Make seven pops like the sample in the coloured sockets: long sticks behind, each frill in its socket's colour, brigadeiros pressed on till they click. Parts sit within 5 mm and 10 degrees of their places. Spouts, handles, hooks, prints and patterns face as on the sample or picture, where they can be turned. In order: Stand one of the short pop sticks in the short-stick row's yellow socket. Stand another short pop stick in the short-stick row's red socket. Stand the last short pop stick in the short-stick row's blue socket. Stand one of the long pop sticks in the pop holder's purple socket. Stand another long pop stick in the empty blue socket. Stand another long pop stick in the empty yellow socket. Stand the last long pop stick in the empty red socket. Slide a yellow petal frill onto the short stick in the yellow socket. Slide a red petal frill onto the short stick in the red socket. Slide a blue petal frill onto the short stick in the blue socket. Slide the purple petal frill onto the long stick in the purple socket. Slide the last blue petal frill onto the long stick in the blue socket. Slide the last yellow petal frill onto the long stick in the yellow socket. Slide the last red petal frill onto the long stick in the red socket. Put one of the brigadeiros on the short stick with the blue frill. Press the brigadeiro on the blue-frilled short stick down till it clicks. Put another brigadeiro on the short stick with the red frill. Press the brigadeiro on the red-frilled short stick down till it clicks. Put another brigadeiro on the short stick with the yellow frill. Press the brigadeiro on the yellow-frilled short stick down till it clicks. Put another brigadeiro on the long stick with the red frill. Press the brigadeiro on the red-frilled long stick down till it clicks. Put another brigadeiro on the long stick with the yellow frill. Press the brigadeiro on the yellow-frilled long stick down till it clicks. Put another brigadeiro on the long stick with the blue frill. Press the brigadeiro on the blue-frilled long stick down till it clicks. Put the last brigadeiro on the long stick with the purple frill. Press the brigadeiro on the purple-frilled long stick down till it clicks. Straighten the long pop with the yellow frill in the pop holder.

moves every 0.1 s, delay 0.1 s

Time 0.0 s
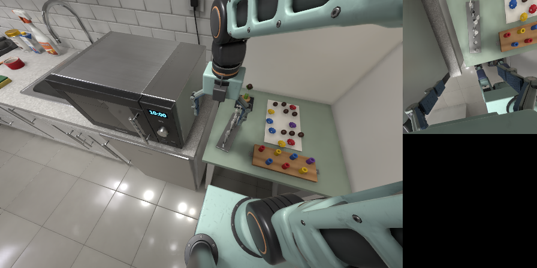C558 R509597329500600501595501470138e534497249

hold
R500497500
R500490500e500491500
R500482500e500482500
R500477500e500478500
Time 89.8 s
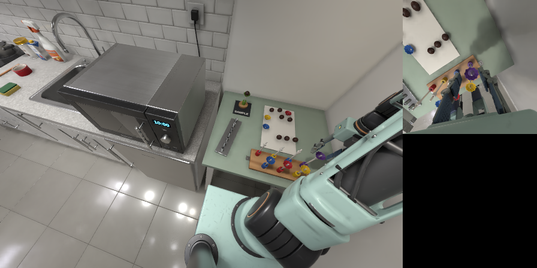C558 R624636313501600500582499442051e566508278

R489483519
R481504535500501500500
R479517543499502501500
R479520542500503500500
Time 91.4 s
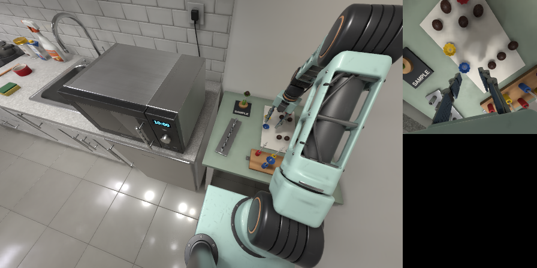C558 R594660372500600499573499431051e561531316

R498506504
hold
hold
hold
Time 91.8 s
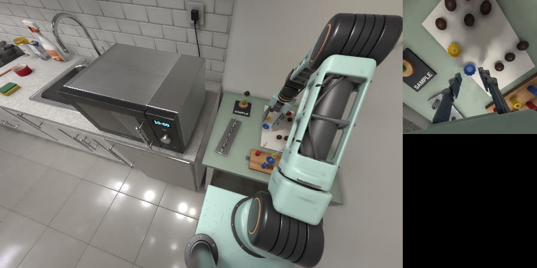C558 R593663375500600500572500431051e561534318

R501504501
R501509501
R501514501
R500517500
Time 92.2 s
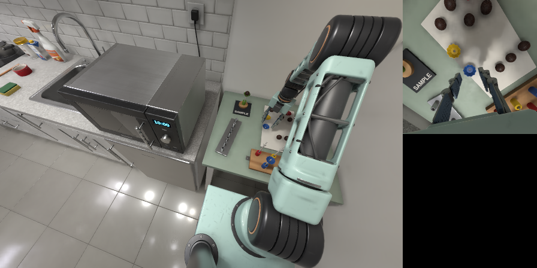C558 R593665375500600500572500431051e561535319

R500515500
R500511501501500499500
R500506500
R500503499
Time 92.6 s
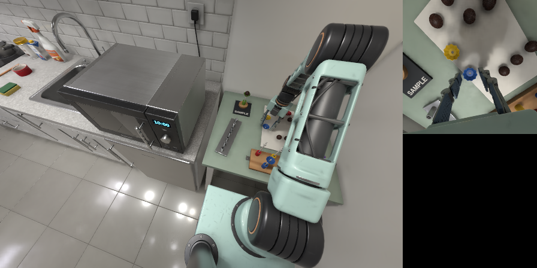C558 R593671375501600501572500431051e562539321

R501501500
hold
R500500500500500500486
hold
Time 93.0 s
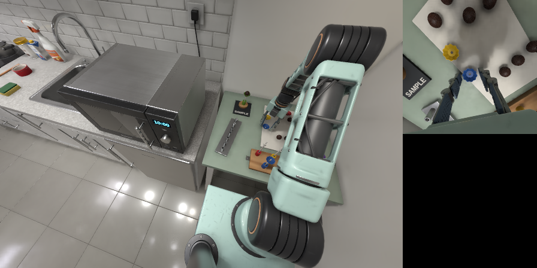C558 R593672375501600501572500431051e562539321

hold
hold
R500499500
R500494500
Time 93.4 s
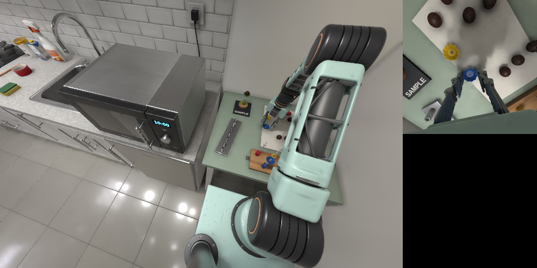C558 R593672375501600501572500431039e562539321

R500487500500500500497
R500476497500501500500
R501467493500503500500
R504461485500506500500
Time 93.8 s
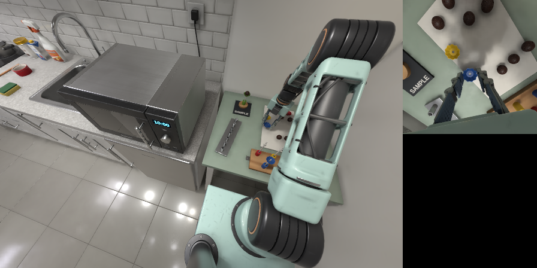C558 R593666374501600501572500431038e561535319

R507460477499509501500
R510464469499511501500
R511469463500511500500
R512474459500511500500
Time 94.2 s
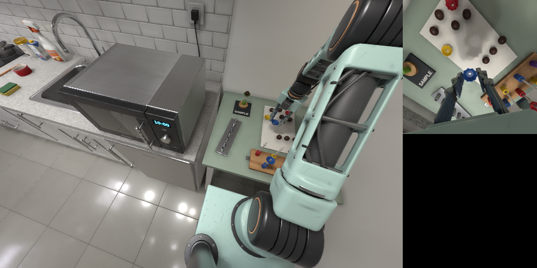C558 R597648363501600501561500421038e558520305

R513477457499511500500
R514481456499511500500
R513482456499511501500
R513482455499511501500
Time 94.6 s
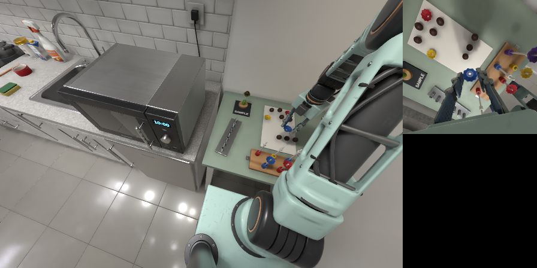C558 R602639346501600502549501413038e557512295

R513483456499510500500
R512484459499509500500
R510487466499506500500
R508491475499503500500
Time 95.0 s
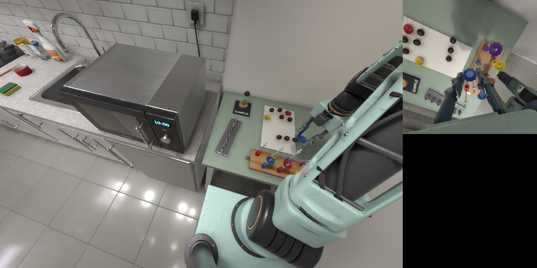C558 R607631327501600501535501406038e555506282

R505494485
R502497493
hold
hold
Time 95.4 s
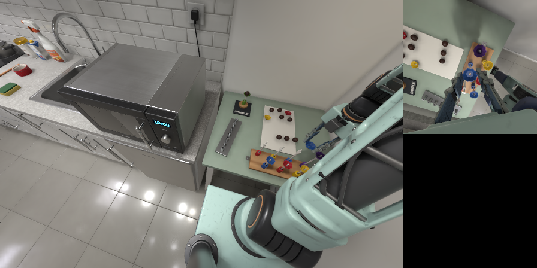C558 R609628319501600501532500405038e554504278

R500500501
hold
hold
R497503501
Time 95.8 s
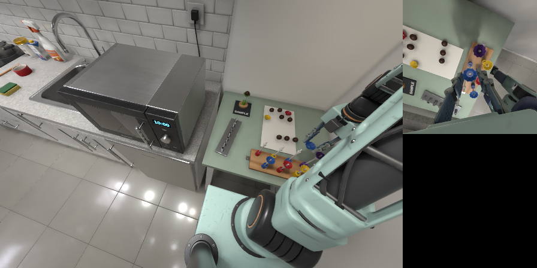C558 R609628319501600500532500405038e554504278

R493507501500501500500
R492510501
R494511501
R498512500
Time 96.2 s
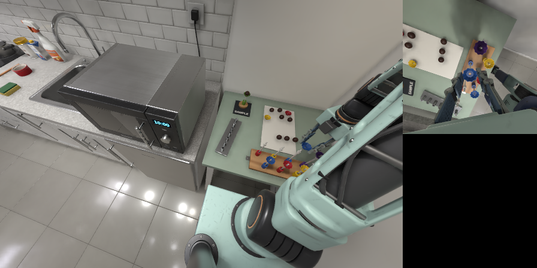C558 R607632320501600500531500405038e554504279

R500513499
R500512500
R500512500
R500510500
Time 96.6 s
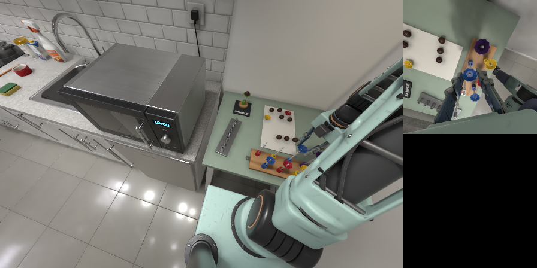C558 R606637320501600500532500405038e555505282

R500506500
R500504500
R500502500500500500512
R500501500
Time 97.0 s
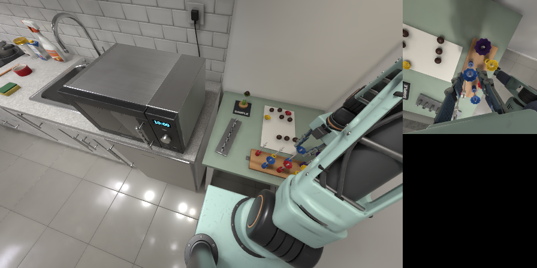C558 R606640320501600500531500405038e557507283

hold
hold
R500499500
R500494500
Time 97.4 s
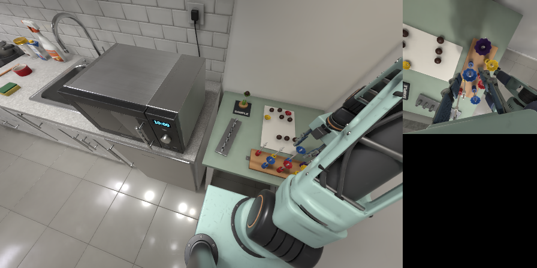C558 R606640320501600500531500405051e557507284

R500486500
R500475502
R499470508
R498485524500499500500
